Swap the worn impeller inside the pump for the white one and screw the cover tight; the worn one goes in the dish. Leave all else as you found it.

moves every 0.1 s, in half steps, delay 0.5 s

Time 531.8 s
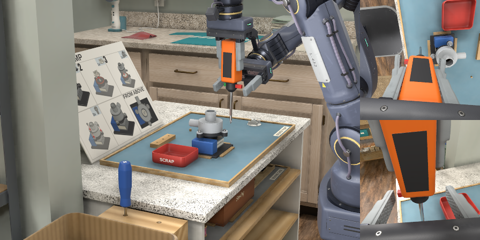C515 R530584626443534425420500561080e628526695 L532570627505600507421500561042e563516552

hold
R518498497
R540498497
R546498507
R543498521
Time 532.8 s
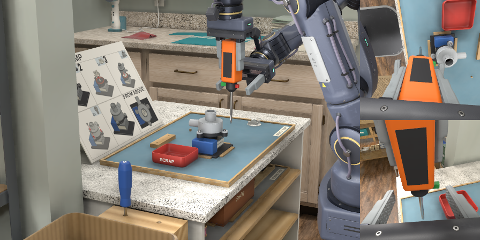C515 R534584629443534425421500561080e631526694 L532570627505600507421500561042e563516552

R563498520 L451514531502518500500
R538498511 L474526517502510502500
L492536504
L500530500
R502498498 L500510498500500500500
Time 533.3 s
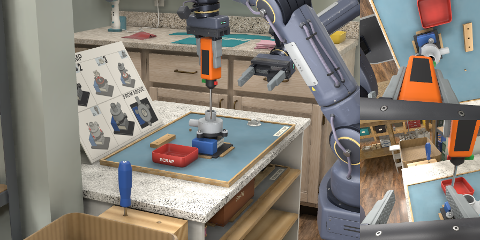C515 R550584640443534426421500561080e647520687 L517570637508600506434501575042e553522564

hold
hold
hold
hold
L502500498
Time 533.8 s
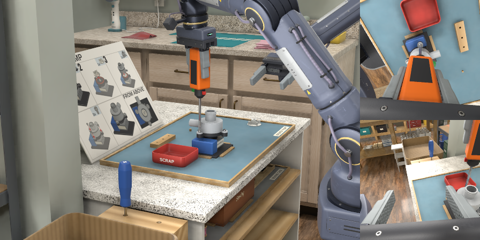C515 R557584643443534425421500561080e653517680 L512578640507600506439500579042e548526570

L502506498
L502510498
L502510498
L502510498
L502516500
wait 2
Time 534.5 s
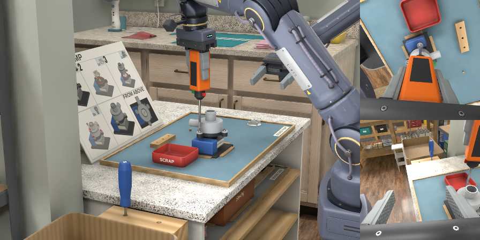C515 R557584643443534425421500561080e653517679 L512579640508600506439500580042e547526570

hold
hold
hold
hold
hold
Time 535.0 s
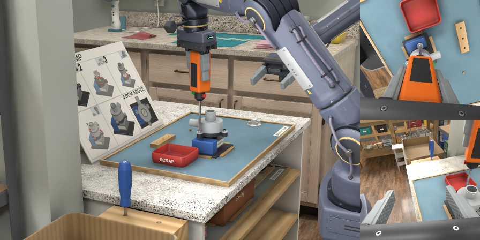C515 R557584642443534425421500561080e653517680 L512579640507600506439499579042e547526569

hold
hold
hold
hold
hold
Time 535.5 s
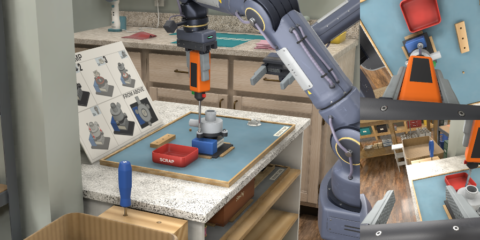C515 R557584642443534425421500561080e653517680 L512579640507600506439500579042e547526570

hold
hold
hold
hold
hold
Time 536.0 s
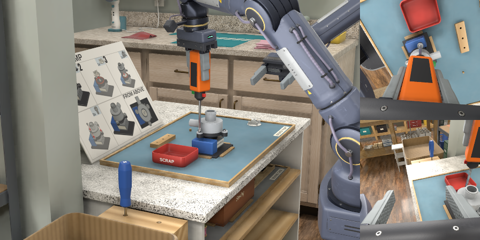C515 R557584642443534425421500561080e653517680 L512579640507600506439500579042e547526570

hold
hold
hold
hold
hold
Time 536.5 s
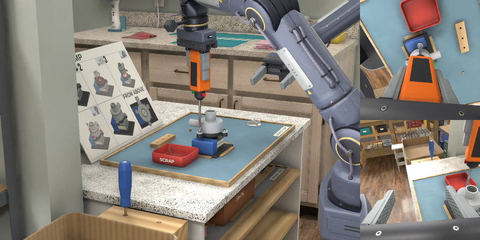C515 R557584642443534425421500561080e653517680 L512579640507600506439499579042e547526570

hold
hold
hold
hold
hold
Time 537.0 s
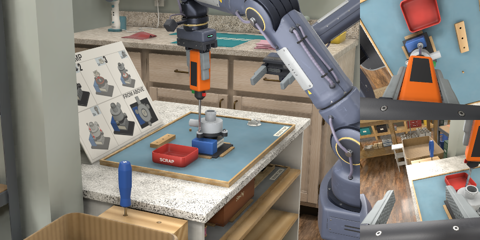C515 R557584642443534425421500561080e653517680 L512578640507600506439499579042e548526570

hold
hold
hold
hold
L502488500
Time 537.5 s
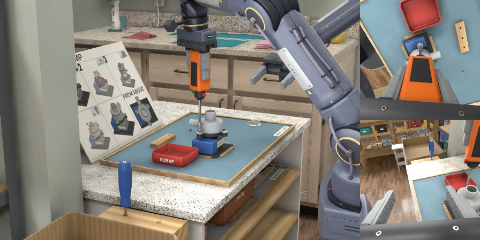C515 R557584642443534425421500561080e653517680 L512579640507600506439499579042e548526569

L500456500
L494444508
L491458518
R502500498 L491480544
L500492568
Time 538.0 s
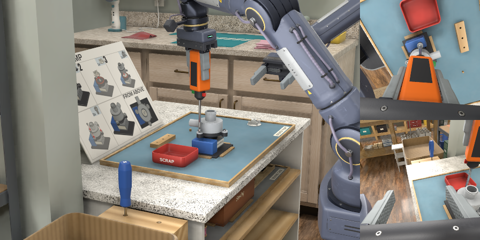C515 R557584642443534425421500561080e653517680 L512579640507600506439500579042e547526569

L528500571
L552500559
L555502532
L544512511
L524528497
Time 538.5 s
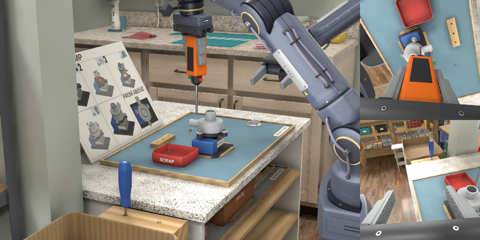C515 R557584642443534425421500561080e653517679 L510570647508600506439500580042e547529578

L510540496
L504530496
hold
L502496498
hold
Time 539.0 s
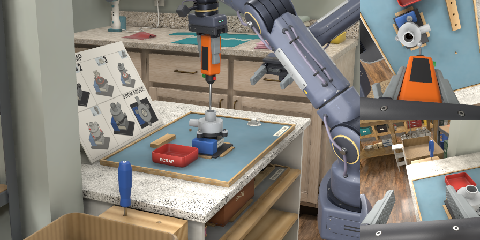C515 R557584643443534425421500561080e653517679 L521572658507600506439500580042e549530586

hold
L502502498
L500508498
L500510498
L500510498
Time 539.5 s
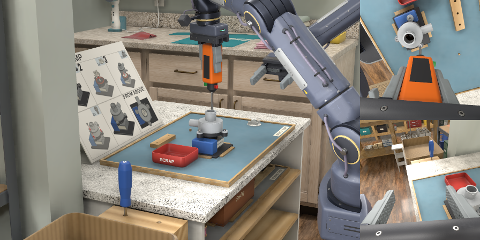C515 R557584643443534425421500561080e653517679 L521577658508600506439500579042e549530584

L502510498
L502514500
L502516500
hold
hold
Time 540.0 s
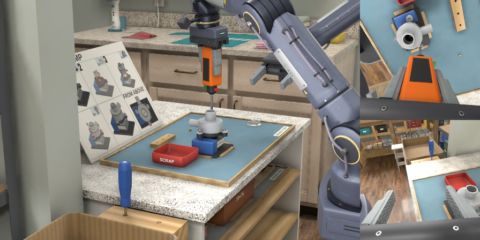C515 R557584643443534425421500561080e653517679 L521579658507600506439500579042e548530583

hold
hold
hold
hold
hold
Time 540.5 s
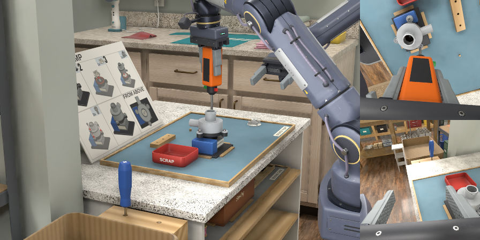C515 R557584642443534425421500561080e653517680 L521579658507600506439500579042e549530583

hold
hold
hold
hold
hold
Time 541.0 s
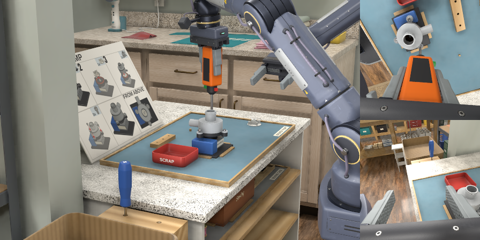C515 R557584642443534425421500561080e653517680 L521579658507600506439500579042e549530583

hold
hold
hold
hold
hold
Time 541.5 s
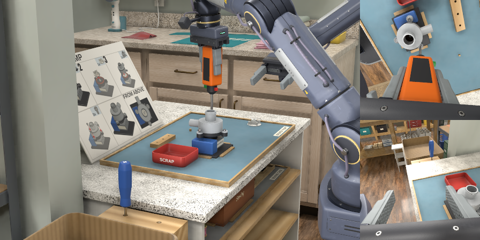C515 R557584642443534425421500561080e653517680 L521579658507600506439500579042e549530583

hold
L500522500
hold
hold
hold
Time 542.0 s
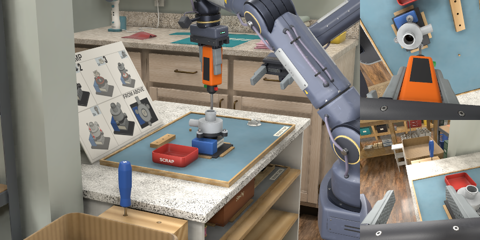C515 R557584642443534425421500561080e653517680 L521579658507600506439499579042e549530583

hold
hold
hold
hold
hold
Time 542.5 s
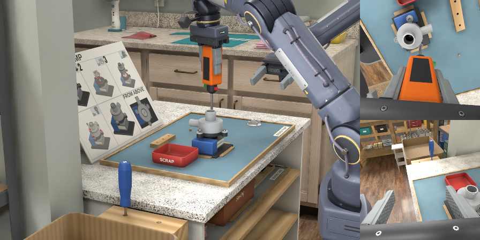C515 R557584642443534425421500561080e653517680 L521579658507600506439499580042e549530583

hold
hold
L502490500
L502462500
L510446498
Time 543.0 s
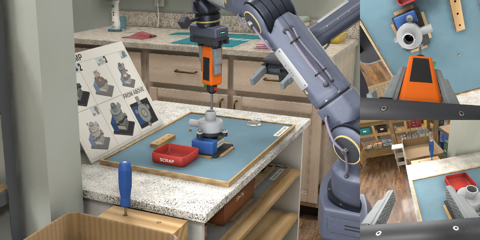C515 R557584642443534425421500561080e653517680 L521579658507600506439499579042e549530583

L524454493
L535472481
L543490465
L538496445
L526498433
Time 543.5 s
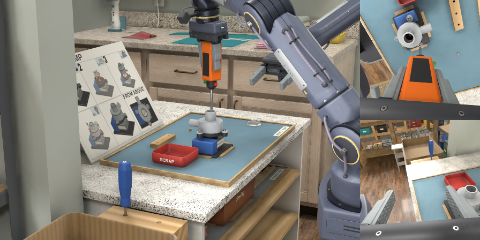C515 R557584643443534425421500561080e653517680 L521574658508600506439500579042e549530585

L506506444
L495516462
L493530482
L498538492
L500524496
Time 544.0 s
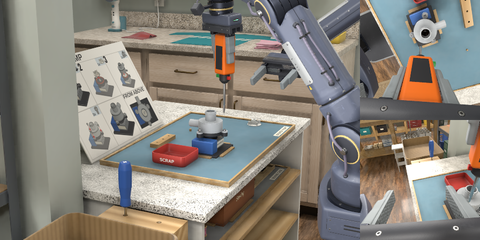C515 R557584643443534425421500561080e653517679 L530570650507600506439499579042e553524576

L502506498
hold
hold
L500502498
L500508498
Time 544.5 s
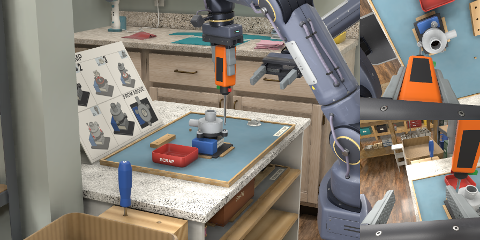C515 R557584643443534425421500561080e653517680 L529577643508600506439500580042e554521567

L500512498
L502512498
L502510498
L502516498
hold
hold
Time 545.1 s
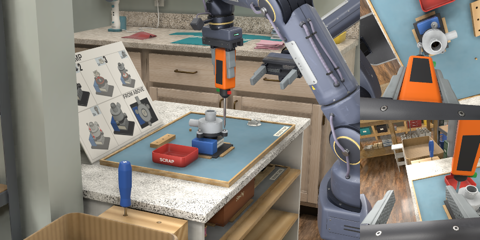C515 R557584643443534425421500561080e653517680 L529578643508600506439500580042e554522567

hold
hold
hold
hold
hold
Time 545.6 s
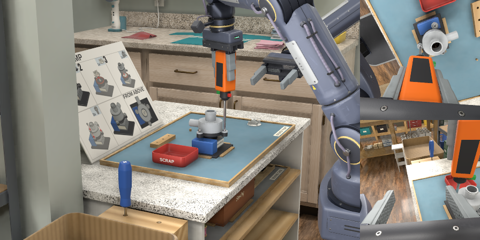C515 R557584642443534425421500561080e653517680 L529580643507600506439499580041e554522566

hold
hold
hold
hold
hold
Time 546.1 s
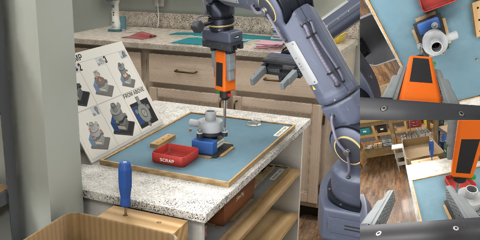C515 R557584642443534425421500561080e653517680 L529580643507600506439500580042e554522566

hold
hold
hold
hold
hold
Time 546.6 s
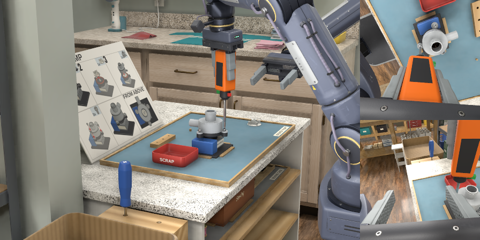C515 R557584642443534425421500561080e653517680 L529579643507600506439500580042e554522566

hold
hold
hold
hold
hold
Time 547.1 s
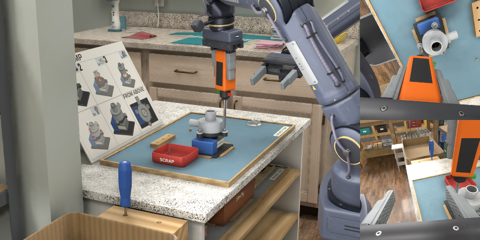C515 R557584642443534425421500561080e653517680 L529579643507600506439499580042e554522566

hold
hold
hold
hold
hold
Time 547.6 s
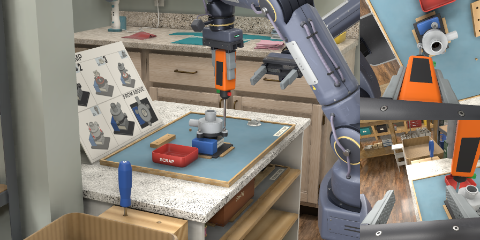C515 R557584642443534425421500561080e653517680 L529579643507600506439499580042e554522566

hold
hold
hold
hold
hold
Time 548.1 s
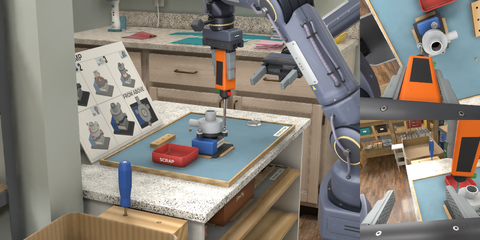C515 R557584642443534425421500561080e653517680 L529579643507600506439499580042e554522566

hold
hold
hold
hold
hold
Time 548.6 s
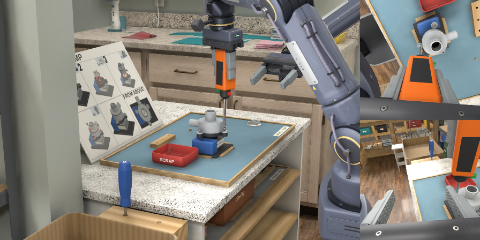C515 R557584642443534425421500561080e653517680 L529579643507600506439499580042e554522566

hold
hold
hold
hold
L500492500
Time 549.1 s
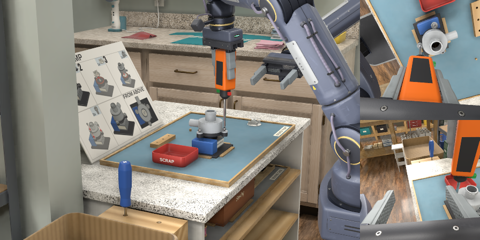C515 R557584642443534425421500561080e653517680 L529579643507600506439499580042e554522566

L502464498
L504448490500496500500
L509456478500490500500
L513474454500478500500
R496500496 L516488434500470500500
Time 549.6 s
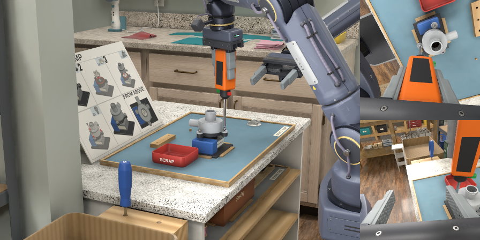C515 R557584642443534425421500561080e653517680 L529579643507600506439499580042e554522566

R470500485 L516494432500470500500
R439500474 L512496446500476500500
R419500466 L505498472500486500500
R415500460 L504498490
R425500454
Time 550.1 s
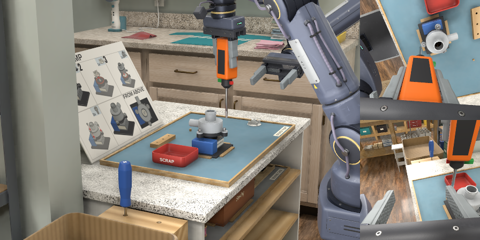C515 R557584643443534425421500561080e653517679 L530571638507600506433500574042e557519563

R443500450
R465498449
R483498454
R505498462
R521500473
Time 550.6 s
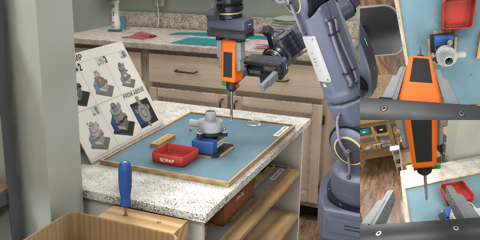C515 R541584636443534425420500560080e640523692 L532570627506600508421500561042e564516552

R520500485
hold
hold
hold
R491498522 L485496468
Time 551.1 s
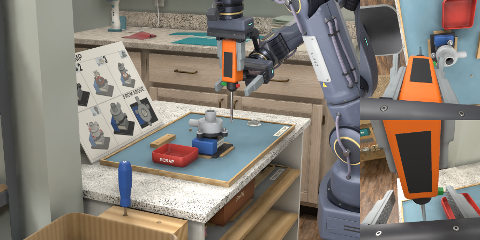C515 R532584624443534425420500561080e629526695 L532570627506600508421500561042e564516552

R481500543502502498500 L470494437
R477506541508512484500 L460492415
R477510529513522470476 L455490407
R475512525517532460500 L455490403
R475514529519536455500 L455492405
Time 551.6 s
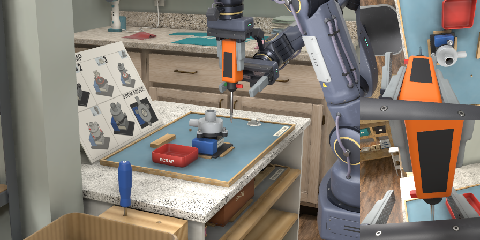C515 R534584622443534425421500561080e630526695 L532570627506600508421500561042e564516552

R475516533521538451500 L453492405
R477520535523540449500 L453492403
R481522533523542449500 L453492403
R483524532523542449500 L455492407
R487528530523542449500 L462492419
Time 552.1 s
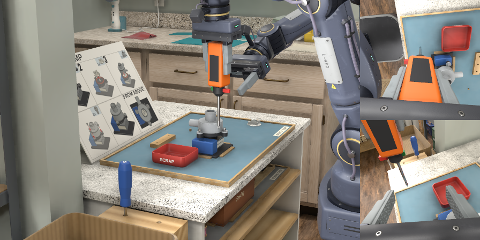C515 R528586632441551437431509572080e630520686 L521569606506600508421500561042e569515542

R491530528523540449500 L470494437
R495530524523540449500 L483494462
R497530522521540449500
R501528518517534458500
R502524514515526468500
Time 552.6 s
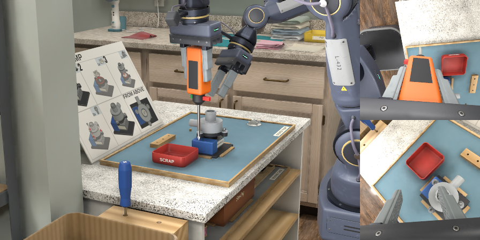C515 R522591640456584469467517593056e621515669 L508567581506600508421500561042e572515536

R502512508509514482500
R502504502
hold
R504498500498500500500
R502498500
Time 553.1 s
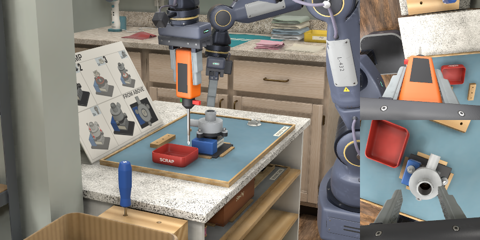C515 R520599647492600496507505600056e601521655 L503567572506600508421500561042e572516536

R502498500500500500500
hold
hold
R504500502 L504496502
R504498504 L504496504
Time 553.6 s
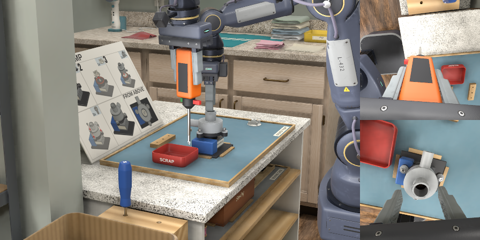C515 R520601648500600500514500599056e596524652 L504567572506600508421500561042e572516535

hold
L504496502
hold
hold
R504518502
R504536502
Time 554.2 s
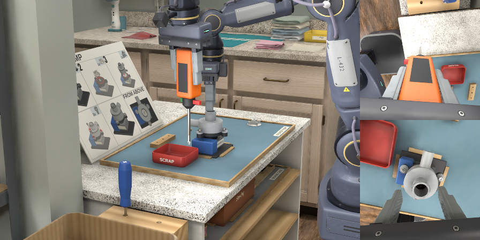C515 R520601648500600500514500599056e596524652 L504567572506600508421500561042e572516536

R502538502
R502528500
R504516500
hold
hold
R502498502500500500460
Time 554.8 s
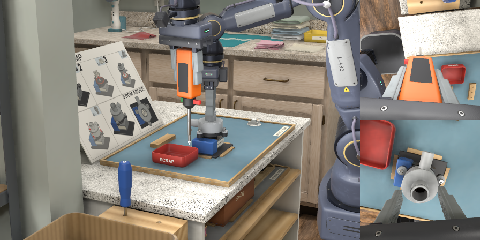C515 R520605648500600500514500599056e596524653 L504567572506600508421500561042e572516536

R502498502500500500460
R502498502500500500460
hold
R504498500500500500460
R504500500500500500464
hold
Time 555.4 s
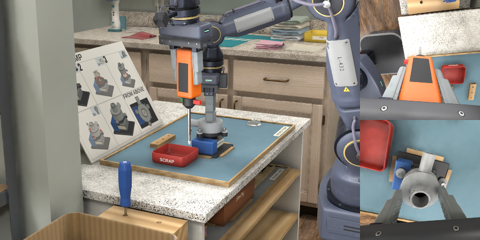C515 R520608648500600500514500599056e595525653 L504567572506600508421500561042e572516536

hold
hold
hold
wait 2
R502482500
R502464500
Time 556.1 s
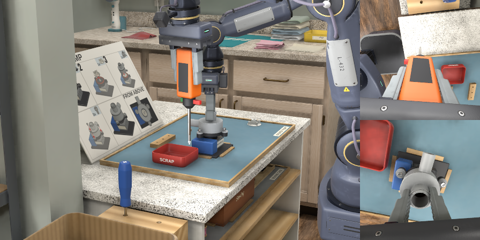C515 R520608648500600500514500599029e595525653 L504567572506600508421500561042e572516536

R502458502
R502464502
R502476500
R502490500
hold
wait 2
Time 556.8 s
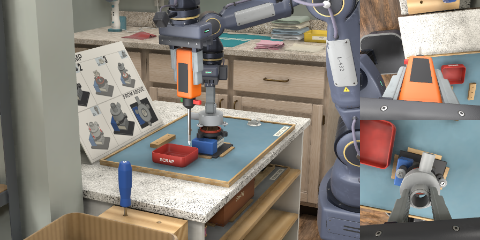C515 R520602648501600500514500599030e596524653 L504567572506600508421500561042e572516536

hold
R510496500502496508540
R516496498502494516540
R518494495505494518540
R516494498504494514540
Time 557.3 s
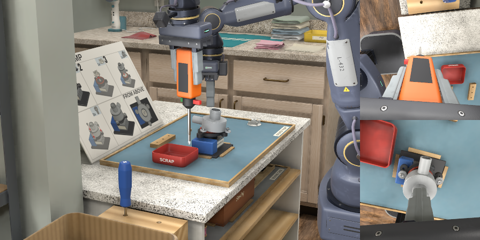C515 R520600648501600500514500599000e596524653 L504567572506600508421500561042e572516536

R510496498502496508540
R506498502500498502527
hold
hold
hold
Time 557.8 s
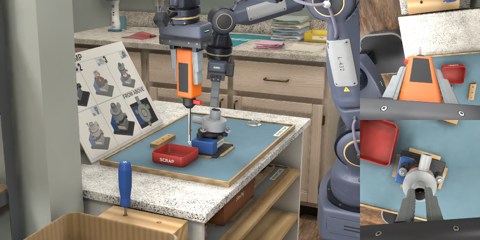C515 R523599647491600503510498599022e602520653 L504567572506600508421500561042e572516536

hold
R502518500
R502536500
R502540502
R502528502500500502500
R504514500
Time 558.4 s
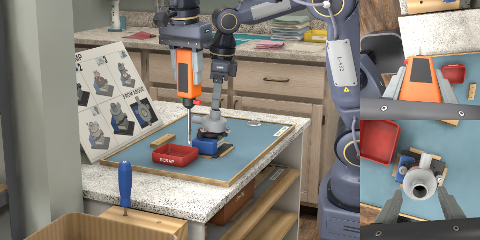C515 R523599647489599503509498600056e605519653 L504567572506600508421500561042e572516536

hold
R502498500
R502498502500500500460
R502498502500500500460
R502498500500500500460
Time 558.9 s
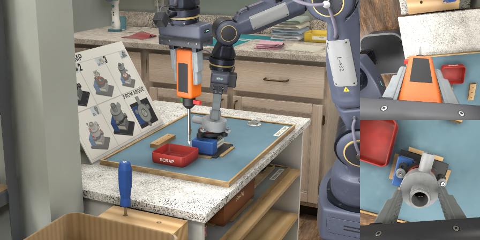C515 R523607647489599503509498600056e603520653 L504567572506600508421500561042e572516536

R502498500500500500460
R504498500500500500467
hold
hold
hold
R498484502498500494500
